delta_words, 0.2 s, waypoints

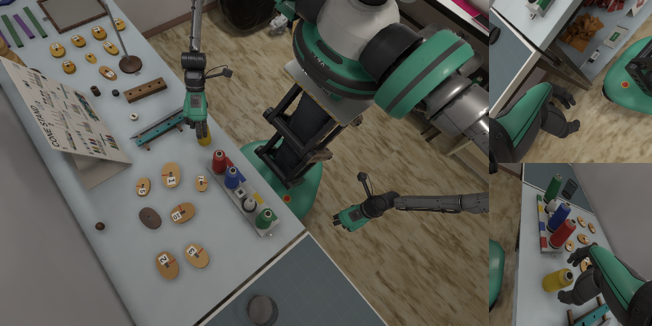R -86 824 508, 1 100 0, 4 0 -100, 61, tips 15 8 125, 24 85 126, 6 85 126, -10 41 66, -22 39 59. L 452 982 233, 30 94 14, 86 -33 37, 30, tips 15 -24 124, 24 -69 125, 7 -69 126, -10 -40 66, -22 -39 59. Base. Camera 1698, 7 91 41, 100 -7 0

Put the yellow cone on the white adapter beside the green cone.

R down 16 tipaway 0 open 1t500499500i500500500m500499500r500500499l500500500 L down 1 tipaway 0 open 1t500500500i500500500m500500500r500500500l500500500 B500500500
